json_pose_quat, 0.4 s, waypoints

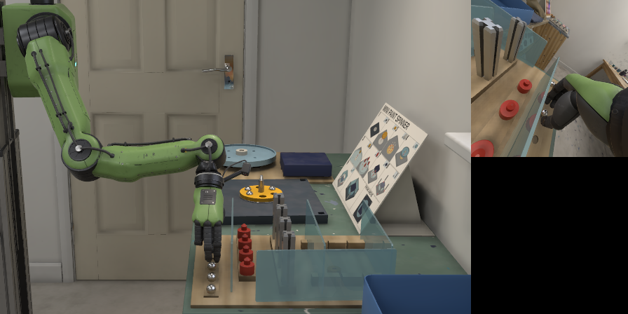R 449 -540 51, 0 0 -100, -19 -98 0, 27, tips 15 26 125, 23 68 126, 6 68 126, -10 40 66. Base. Camera 297 -1845 627, 14 95 -27, 99 -15 1
{"arm": {"position": [0.449, -0.540, 0.051], "rotation": [0.000, 0.995, -0.097, 0.002], "gripper": 0.027, "thumb": [0.015, 0.026, 0.125], "index": [0.023, 0.068, 0.126], "middle": [0.006, 0.068, 0.126], "ring": [-0.010, 0.040, 0.066]}, "base": [0.000, 0.000, 0.000]}

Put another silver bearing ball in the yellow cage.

{"arm": {"position": [0.443, -0.545, 0.028], "rotation": [0.000, 0.996, -0.087, 0.002], "middle": [0.006, 0.067, 0.126]}}
